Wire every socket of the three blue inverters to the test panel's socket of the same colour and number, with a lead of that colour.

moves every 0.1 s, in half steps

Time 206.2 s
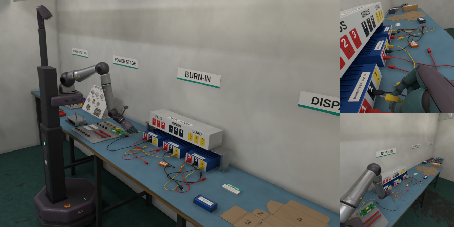C516 R447690748559571537553501415000t514536624i518558626m506545563r490544556l478542551e378570752

R597552400498454498500i501480491
R592548410498460498500
R584546420498466498500e467614418
R573544447498476498500e490608464
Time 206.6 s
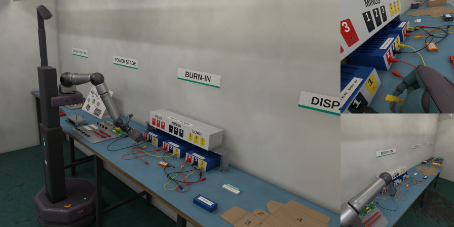C516 R461699734548572550572501430000t513536624i516558626m507545563r490544556l478542551e373588734

R566546480498484500500t506519493i504480492
R555540511
R546526528
R530512525
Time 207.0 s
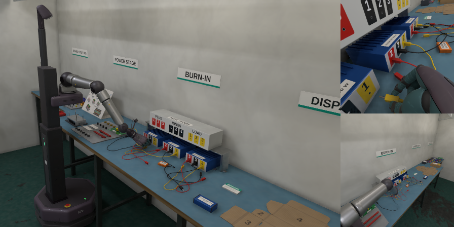C516 R471707733544572553577501436000t514536624i519558626m506545563r490544556l478542551e374601735

R516504515500500498500t504513495i499485494
Rt504509497i498490496
hold
hold
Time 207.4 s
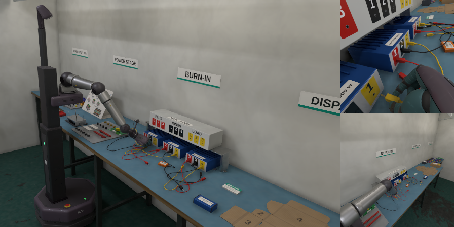C516 R473707734545572554577500436001t515535624i516559626m506545563r490544556l478542551e375603736

hold
hold
R498496502
R497496504
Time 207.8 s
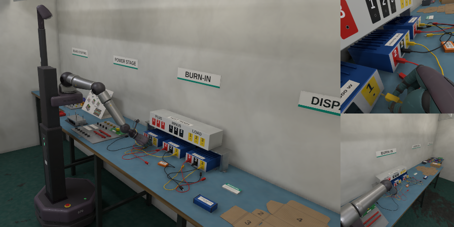C516 R473707734545572554577500436001t516535624i516559626m507545563r490544556l478542551e375603736

Rt501510497
hold
hold
hold
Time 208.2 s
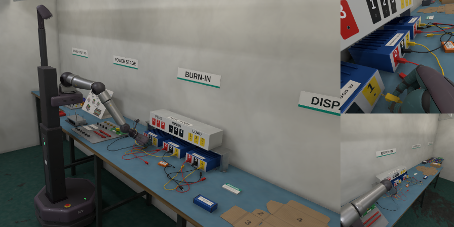C516 R473707735545572554577500436001t516535624i516559626m507545563r490544556l478542551e375603736

R499496504498496500500
R501496508498492502500
R502496512496490501500t500510497
R502498511496490501500
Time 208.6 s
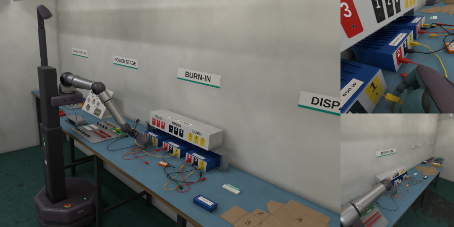C516 R474707736542573554579500439001t515535624i516559626m507545563r490544556l478542551e375602737

R501498508498494502500
hold
hold
hold
hold
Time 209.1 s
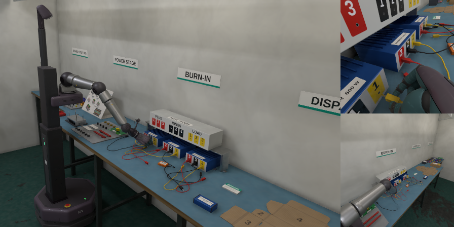C516 R474707737540573554580500441001t515535624i516559626m507545563r490544556l478542551e376603737

R500496502500504500500
R501496504500506500500
R503496507498506500500
R505498509
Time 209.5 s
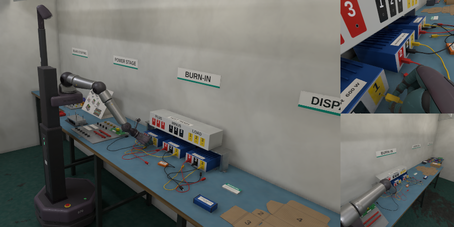C516 R474707737542574553579500438001t514535624i516559626m507545563r490544556l478542551e376602738

R507498509
R507498509
R507498509
R505498509
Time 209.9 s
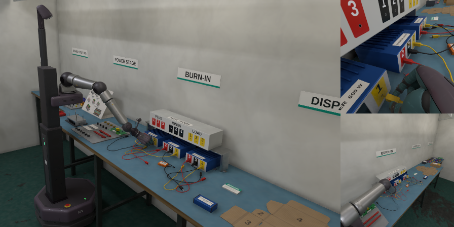C516 R476707738542574553578499438001t514535624i516559626m507545563r490544556l478542551e377602739

R505498509
R505498509t502511497i502488496
Rt502512497i502486496
R503498509502500500500t503514496i503485495
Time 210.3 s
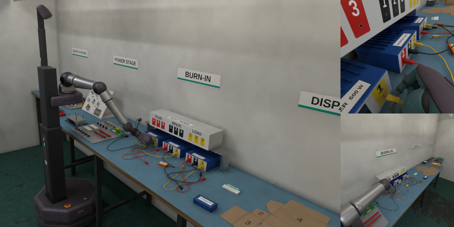C516 R476707739542574552578499438001t513535624i516558626m507545563r490544556l478542551e377603739

Rt503517495i503483494
Rt504518494i503482493
Rt504520493i503480492
hold
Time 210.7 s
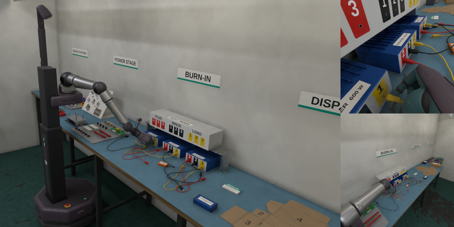C516 R476707739542574553578500438001t513536624i516558626m507545563r490544556l478542551e377603739

Rt506528487i506471486
R501498506500500500500t506534483i507466481
R501498506500502500500t506534483i507465481
R501498508
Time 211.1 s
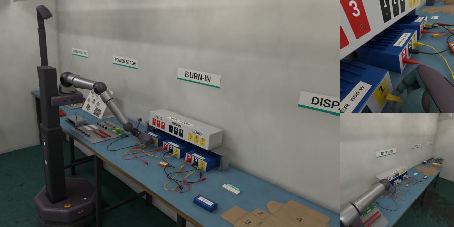C516 R477707739542574552578500437000t513537624i516558626m507545563r490544556l478542551e377603740

R502498512500504500500
R504498515500504500500
R505498517500506500500
R505500517
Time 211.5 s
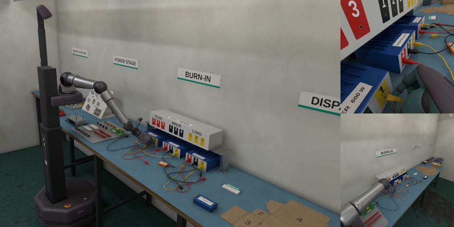C516 R477707740544574551576500435000t512537624i516558626m507545563r490544556l478542551e378602741

R507500519500506498500
R509500522
R509498522500504498500
R509498522t510533483
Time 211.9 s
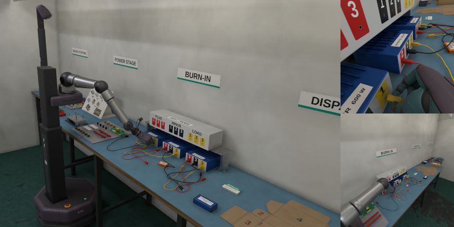C516 R477706740546574549573500432000t510538624i516558626m507545563r490544556l478542551e379601743

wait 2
R509500520
hold
R507500519t506526489i505473487
R500500512t502509497i501490497
